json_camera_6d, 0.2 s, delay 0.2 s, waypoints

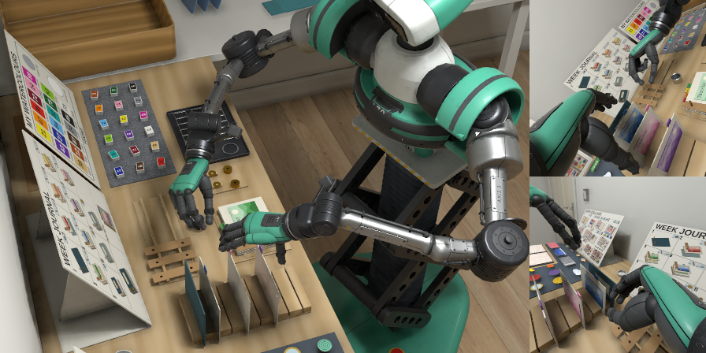R -132 98 1911, 27 95 18, -60 31 -73, 13, tips 15 32 124, 24 60 125, 6 60 125, -10 40 66, -21 39 60. L -20 145 1776, -21 64 74, 93 36 -5, 96, tips 15 12 123, 21 -106 124, 4 -106 125, -13 -107 122, -28 -104 102. Base. Camera 1553, 1 -71 -70
{"right": {"position": [-0.132, 0.098, 1.911], "rotation": [0.748, -0.094, -0.657, -0.604, 0.313, -0.733], "gripper": 0.013, "thumb": [0.015, 0.032, 0.124], "index": [0.024, 0.060, 0.125], "middle": [0.006, 0.060, 0.125], "ring": [-0.010, 0.040, 0.066], "little": [-0.021, 0.039, 0.060]}, "left": {"position": [-0.020, 0.145, 1.776], "rotation": [0.298, -0.675, 0.675, 0.930, 0.364, -0.046], "gripper": 0.096, "thumb": [0.015, 0.012, 0.123], "index": [0.021, -0.106, 0.124], "middle": [0.004, -0.106, 0.125], "ring": [-0.013, -0.107, 0.122], "little": [-0.028, -0.104, 0.102]}, "base": [0.000, 0.000, 0.000]}

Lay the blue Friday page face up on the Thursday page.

{"right": {"position": [-0.152, 0.112, 1.896], "rotation": [0.545, -0.184, -0.818, -0.789, 0.215, -0.575], "gripper": 0.004, "thumb": [0.015, 0.039, 0.123], "index": [0.023, 0.056, 0.124], "middle": [0.006, 0.056, 0.124], "ring": [-0.010, 0.040, 0.063], "little": [-0.021, 0.039, 0.057]}, "left": {"position": [-0.020, 0.145, 1.776], "rotation": [0.298, -0.675, 0.675, 0.930, 0.365, -0.046], "gripper": 0.096, "thumb": [0.015, 0.012, 0.123], "index": [0.021, -0.106, 0.124], "middle": [0.004, -0.106, 0.125], "ring": [-0.013, -0.107, 0.122], "little": [-0.028, -0.104, 0.102]}, "base": [0.000, 0.000, 0.001]}
